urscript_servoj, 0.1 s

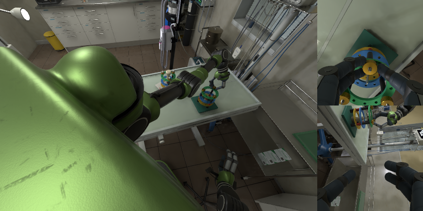R joints -25 -36 144 0 -68 1, 408 -72 197, 90 40 -17, 16 7 99, 49, tips 0 -34 145, 12 33 146, -12 33 146. L joints 9 61 33 40 -93 92, 774 261 168, 0 0 -100, 15 -99 0, 17, tips 0 20 145, 12 -15 146, -12 -14 146. Torso joints 655. Base. Head 52 57. Camera 78 56 812, 34 43 -84, 79 -62 0
servoj([-0.4329, -0.6204, 2.5099, -0.0045, -1.1851, 0.0125]) # right
rq_move(155) # right
set_thumb([0.000, -0.034, 0.145]) # right
set_index([0.012, 0.033, 0.146]) # right
set_middle([-0.012, 0.033, 0.146]) # right
servoj([0.1582, 1.0595, 0.5713, 0.6957, -1.6206, 1.6065]) # left
rq_move(220) # left
set_thumb([0.000, 0.020, 0.145]) # left
set_index([0.012, -0.015, 0.146]) # left
set_middle([-0.012, -0.014, 0.146]) # left
set_torso([0.655])
set_base([0.000, 0.000, 0.0000])
set_head([0.9065, 0.9873])

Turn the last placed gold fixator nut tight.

servoj([0.1584, 1.0441, 0.6037, 0.6948, -1.6071, 1.6517]) # left
rq_move(207) # left
set_thumb([0.000, 0.024, 0.145]) # left
set_index([0.012, -0.019, 0.146]) # left
set_middle([-0.012, -0.018, 0.146]) # left
set_base([0.000, 0.000, 0.0003])
